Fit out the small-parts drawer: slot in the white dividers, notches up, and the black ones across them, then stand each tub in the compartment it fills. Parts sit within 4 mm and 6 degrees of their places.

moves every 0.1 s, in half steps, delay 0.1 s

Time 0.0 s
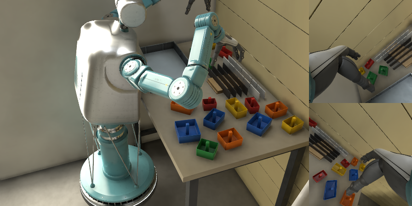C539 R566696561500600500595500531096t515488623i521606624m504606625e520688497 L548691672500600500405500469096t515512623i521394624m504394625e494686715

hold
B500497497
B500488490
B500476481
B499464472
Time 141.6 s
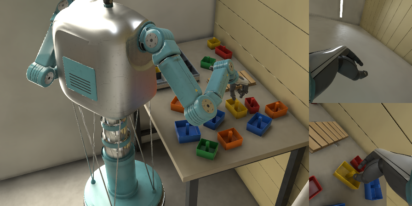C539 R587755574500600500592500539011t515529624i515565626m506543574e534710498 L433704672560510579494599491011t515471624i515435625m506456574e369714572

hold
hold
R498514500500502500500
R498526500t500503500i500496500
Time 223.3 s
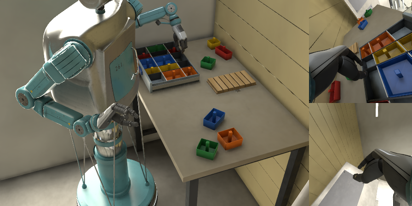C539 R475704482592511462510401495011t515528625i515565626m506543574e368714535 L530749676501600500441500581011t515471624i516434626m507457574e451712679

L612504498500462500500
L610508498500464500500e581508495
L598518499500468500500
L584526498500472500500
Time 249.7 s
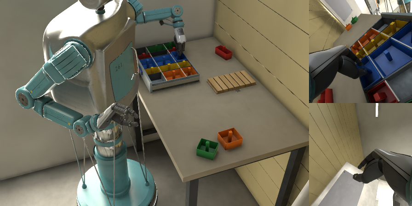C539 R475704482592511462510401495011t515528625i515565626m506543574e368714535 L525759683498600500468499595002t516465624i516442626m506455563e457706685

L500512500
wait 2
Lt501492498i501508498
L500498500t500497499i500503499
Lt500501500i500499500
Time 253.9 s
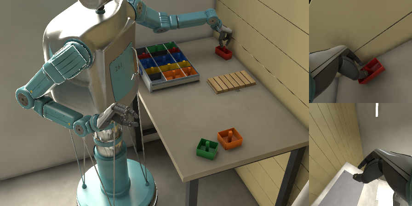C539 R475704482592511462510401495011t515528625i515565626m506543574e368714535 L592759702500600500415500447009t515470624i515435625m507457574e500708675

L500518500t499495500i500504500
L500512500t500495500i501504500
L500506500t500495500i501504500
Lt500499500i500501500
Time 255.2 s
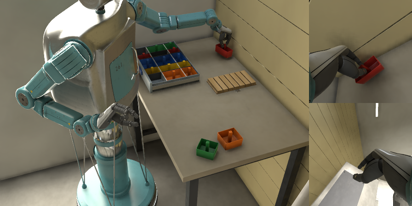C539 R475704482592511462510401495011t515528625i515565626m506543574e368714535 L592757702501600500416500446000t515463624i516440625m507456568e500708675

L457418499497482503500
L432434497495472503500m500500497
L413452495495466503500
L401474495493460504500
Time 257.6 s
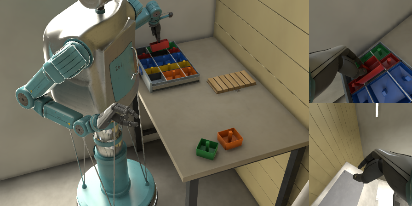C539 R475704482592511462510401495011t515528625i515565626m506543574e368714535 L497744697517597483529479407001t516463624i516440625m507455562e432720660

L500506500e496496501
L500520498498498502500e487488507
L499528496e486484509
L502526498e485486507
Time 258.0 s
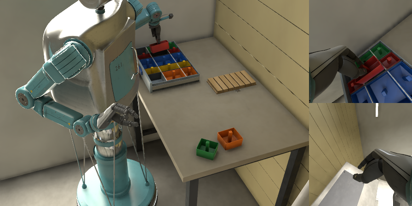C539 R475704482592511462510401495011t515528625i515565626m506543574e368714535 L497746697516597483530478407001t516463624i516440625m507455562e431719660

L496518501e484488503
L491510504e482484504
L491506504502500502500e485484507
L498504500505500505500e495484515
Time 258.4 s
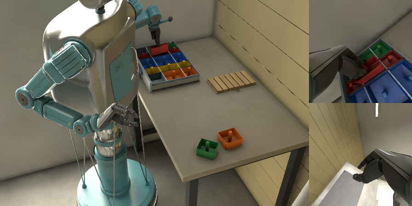C539 R475704482592511462510401495011t515528625i515565626m506543574e368714535 L495750697516597483530479407001t516463624i516440625m507455562e427716661

L508510492510500510500e509486525
L515520486516500517500e521490532
L517530486521500520500e533500528
L515540486519500520500e537510519
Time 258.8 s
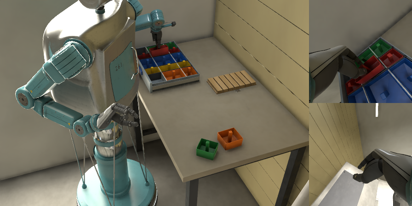C539 R475704482592511462510401495011t515528625i515565626m506543574e368714535 L497753696507599492531490406001t516463624i516440625m507455562e428713666

L512540489513500513500e528514508
L505532495e512510499
L502518498e503504497
L500508500
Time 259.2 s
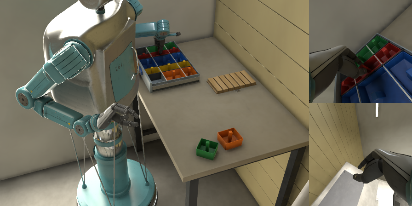C539 R475704482592511462510401495011t515528625i515565626m506543574e368714535 L499761695499600500532501405001t516463624i516440625m507455562e434715668

hold
hold
Lt501494498i500507498
L500498500t500498499i500502499
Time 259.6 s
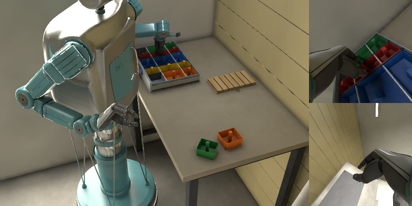C539 R475704482592511462510401495011t515528625i515565626m506543574e368714535 L499761695499600500532500405001t516463624i516440625m507455562e434715668

Lt500501500i500499500
Lt500501500
Lt500501500i500498500
Lt500502500i500498500
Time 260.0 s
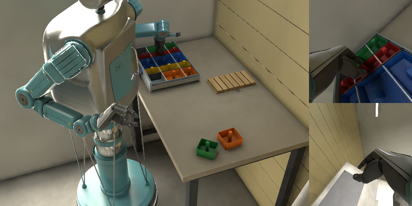C539 R475704482592511462510401495011t515528625i515565626m506543574e368714535 L499761695499600500532500405004t516465624i516439625m507455562e434715668

Lt500503500i500497500
Lt500502500i500499500
L500490500t500503500m500501505
L500478498500500502500t500503500i500499500m500502507
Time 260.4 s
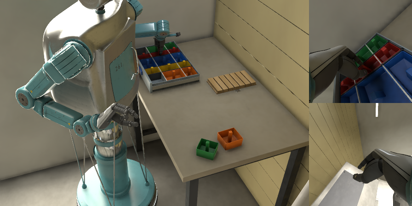C539 R475704482592511462510401495011t515528625i515565626m506543574e368714535 L499761695499600500532500405008t515468624i516436625m507455562e434715668

L506458489500506502500i499499500m500502508
L515438476502514500500t500502500m499500504e508452554
L540440460500528500500m499499504e530434579
L568458448498542500500m500500502e559448573
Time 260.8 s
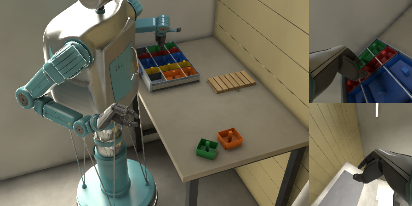C539 R475704482592511462510401495011t515528625i515565626m506543574e368714535 L501751691499600501525501403010t515471624i515435625m506457571e435711673

L582476435498548500500m500500502e575474551
L579490421500548500500m500500502e580490536
L570498411500548500500i500500501e586492528
L563500406498546500500e592488527
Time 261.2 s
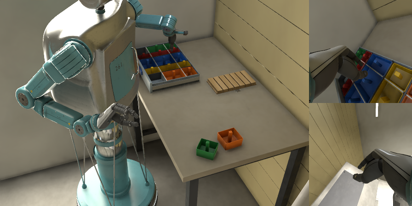C539 R475704482592511461510401495011t515528625i515565626m506543574e368714535 L517746676499600501490501400010t515471624i515435625m506457573e449704685

L556500402498546500500e600484519
L551500399498544498500e607484511
L547500396498544498500e611484500
L542500394498544500500e610492486
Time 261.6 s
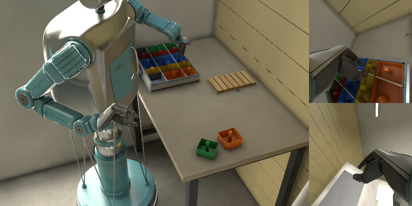C539 R475704482592511461510401495011t515528625i515565626m506543574e368714535 L529746655500600502458501409011t515471624i515435626m506457574e471701689

L538500393498546500500e603498473
L534500392496546501500e590508464
L531500391496548501500e574524453
L529500389496550501500e555540443
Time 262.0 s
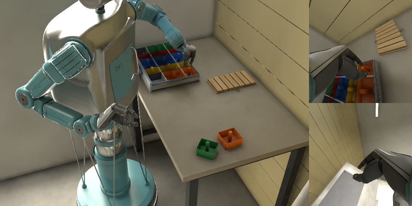C539 R475704482592511461510401495011t515528625i515565626m506543574e368714535 L536746633500600502431501428011t515471624i515435626m506457574e493701684

L526500386498554500500e542544440
L522500387498556500500e538538440
L518500387498560500500
L515500390498564500500
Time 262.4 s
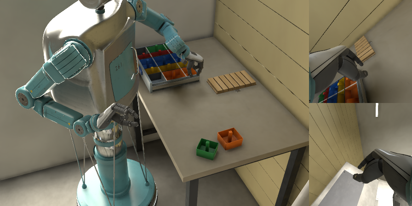C539 R475704482592511461510401495011t515528625i515565626m506543574e368714535 L541746609499600502408500461011t515471624i515435626m506457574e504709671

L518500394498564498500
L522500397496562501500
L531500397496558501500
L539500397498556500500
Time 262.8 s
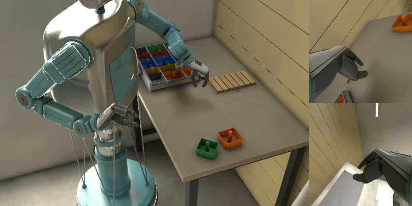C539 R475704482592511461510401495011t515528625i515565626m506543574e368714535 L545746586500600501400500506011t515471624i515435626m506457574e511713660

L545500396498554500500e541494444
L547500396496554501500e540488442
L547500396496554501500e538488440
L545500396498554500500e537486435
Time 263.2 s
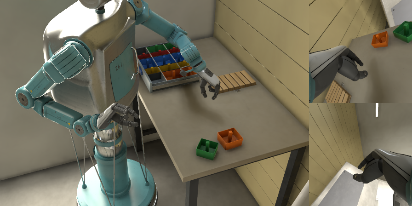C539 R475704482592511461510401495011t515528625i515565626m506543574e368714535 L554747564500600501410499545011t515471624i515435626m506457574e519712648

L545500396498554500500
L547500396496554501500
L547506396496554501500
L545514398498552500500
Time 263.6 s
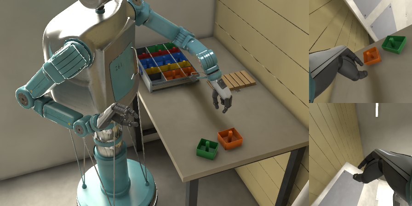C539 R475704482592511461510401495011t515528625i515565626m506543574e368714535 L564747542500600501435499576011t515471624i515435626m506457574e527708632

L538528412498546500500
L530540430496536501500
L519540455496522501500
L510532479498510498500
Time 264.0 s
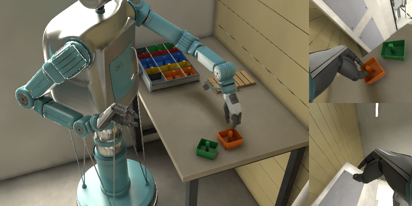C539 R475704482592511461510401495011t515528625i515565626m506543574e368714535 L571753525499600501461499592011t515471624i515435626m506457574e530703613

L503518493
L500508500
hold
hold
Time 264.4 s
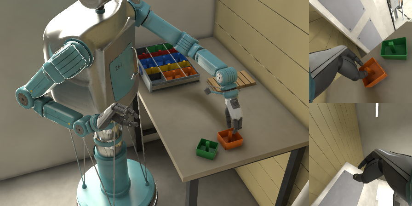C539 R475704482592511461510401495011t515528625i515565626m506543574e368714535 L572756524500600500464500593011t515471624i515435626m506457574e529703608

L498510500500500502500
L496518499t500499501i500505500
L496522499t500496501i501507500
L498524500t500496500i501507499
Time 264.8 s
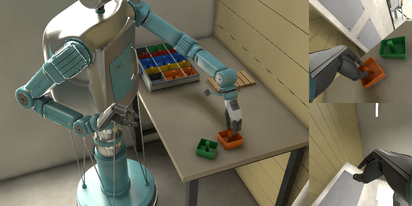C539 R475704482592511462510401495011t515528625i515565626m506543574e368714535 L571759523499600500464499593009t515471624i515437626m506457574e528704608

L500520502t500494500i501507500
L502512500t500494500i500506500
L500506500t500498499i500503499
Lt500494498i501506497m500500499
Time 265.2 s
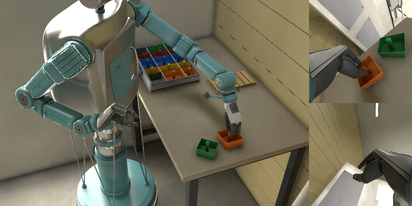C539 R475704482592511462510401495011t515528625i515565626m506543574e368714535 L571762523499600500464499593003t515467625i516443627m506457574e527705607

L500502500500502500500t501490496i502509495m500500497
Lt501490497i502510496
Lt501489497i502511496m500500497
L500498500m500500497
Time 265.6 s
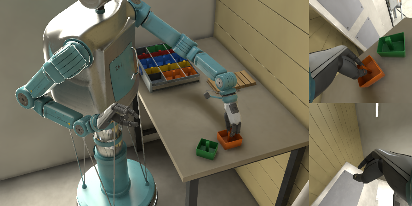C539 R475704482592511462510401495011t515528625i515565626m506543574e368714535 L571762524499600500465499593002t515466624i516443625m506457571e527705607

L500488500m500500497
L500472500m500500497
L500446502
L496426509498502500500m500500497
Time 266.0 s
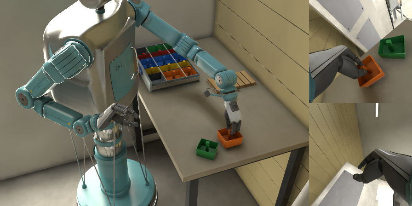C539 R475704482592511462510401495011t515528625i515565626m506543574e368714535 L571758524499600500465499593002t515466624i517443625m506457568e528704608

L483416526498510500500
L468420548498520500500m500500497e521482569
L453438568497528503500
L444460580497534503500
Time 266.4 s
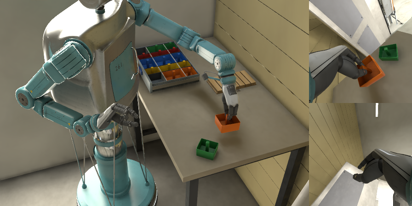C539 R475704482592511462510401495011t515528625i515565626m506543574e368714535 L566742531500600499474501596002t515466624i517443625m506456564e532701617

L439480587497538505500m500499499
L438494589497540505500
L438502589495540505500
L438502589495540505500
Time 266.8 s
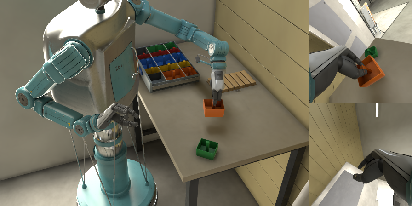C539 R475704482592511462510401495011t515528625i515565626m506543574e368714535 L554738549497600496501504600002t515466624i517443625m506456563e531701637

L438502589497540505500
L438502589497540505500
L438502589497540507500
L438502589497538507500
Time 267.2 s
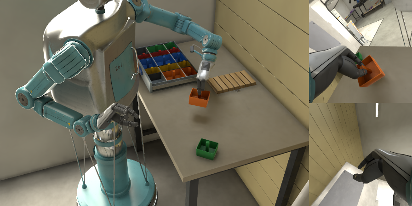C539 R475704482592511462510401495011t515528625i515565626m506543574e368714535 L541738568494600494529507596002t515466624i517443625m506456563e525700655

L438502589497538507500
L438502589499540506500
L438500589499540506500
L438502589499540506500
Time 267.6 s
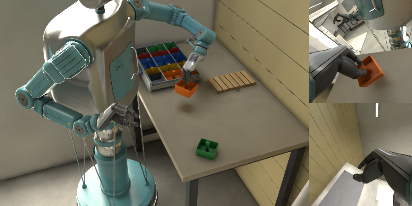C539 R475704482592511462510401495011t515528625i515565626m506543574e368714535 L527738587489599496554510584002t515466624i517443625m506456563e518695669

L438502589499540506500
L438502589499540506500
L437502588500538508500
L439502587502538508500
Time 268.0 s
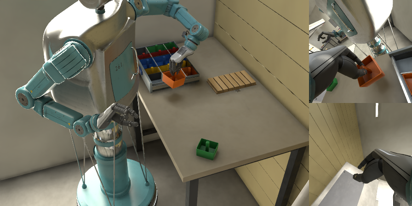C539 R475704482592511462510401495011t515528625i515565626m506543574e368714535 L514738606484599499575513565002t515466624i517443625m506456563e511687680

L439504587501540506500
L439508587501538506500
L445516578501534506500
L455522563501528506500
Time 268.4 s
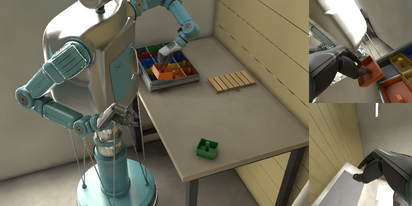C539 R475704482592511462510401495011t515528625i515565626m506543574e368714535 L501739625481598504589515542002t515466624i517443625m506456563e505675688

L470522539501518504500
L486518519502510502500
L495512507
hold
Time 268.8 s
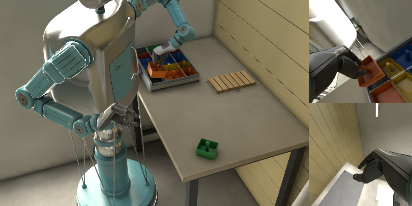C539 R475704482592511462510401495011t515528625i515565626m506543574e368714535 L496744632480598507594517531002t515466624i517443625m506456563e503671690

hold
hold
L502510500500494498500
L504522499501490496500
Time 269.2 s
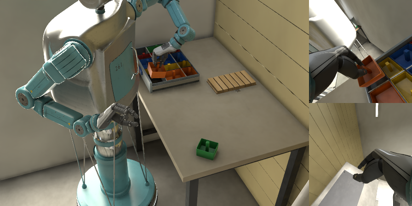C539 R475704482592511462510401495011t515528625i515565626m506543574e368714535 L496744632480598508593517531002t515466624i517443625m506456563e503672690

L502524500501492496500
L502522498
L505514495
L509506494
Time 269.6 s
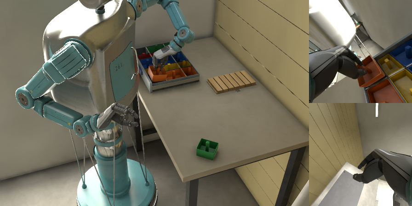C539 R475704482592511462510401495011t515528625i515565626m506543574e368714535 L496749632481598507592515536002t515466624i517443625m506456563e502673690

L505504497497500497500
L496508501496500491500t502490497m500499499
L487518505494500483500
L483528506493500477500
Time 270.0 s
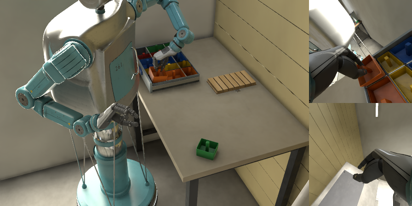C539 R475704482592511462510401495011t515528625i515565626m506543574e368714535 L497751631486599505593511536002t515466624i517443625m506455563e502673690

L481538506492500475500
L483544506491500479500
L491536504
L498524502499500496500
